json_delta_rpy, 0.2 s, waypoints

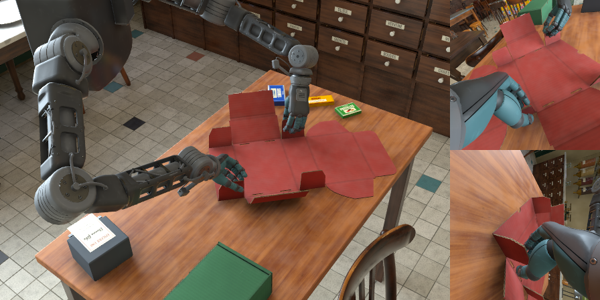R 416 -157 862, 67 10 -73, -29 95 -14, 25, tips 15 26 124, 20 66 125, 4 66 125, -12 63 122. L 531 136 859, -29 11 -95, -28 94 19, 21, tips 15 -30 125, 21 -64 125, 4 -67 125, -12 -64 122. Base. Camera 597 -1230 1914, -15 75 -65, 99 16 -5

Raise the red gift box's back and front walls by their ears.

{"right": {"position": {"x": -0.1, "y": 0.5, "z": -3.8}, "grip": 0.19, "thumb": {"thumb_x": -0.1, "thumb_y": 2.9, "thumb_z": 0.0}, "index": {"index_x": 1.0, "index_y": -4.0, "index_z": 0.0}, "middle": {"middle_x": 0.0, "middle_y": -4.0, "middle_z": 0.0}, "ring": {"ring_x": 0.0, "ring_y": -6.0, "ring_z": 0.0}}, "left": {"position": {"x": -0.7, "y": 0.7, "z": -3.5}, "rotation": {"roll": 0.0, "pitch": -0.1, "yaw": 0.0}, "grip": 0.13, "thumb": {"thumb_x": 0.0, "thumb_y": -5.0, "thumb_z": 0.0}, "index": {"index_x": 0.0, "index_y": 5.0, "index_z": 0.0}, "middle": {"middle_x": 0.0, "middle_y": 4.0, "middle_z": 0.0}, "ring": {"ring_x": 0.0, "ring_y": 6.1, "ring_z": 0.0}}}
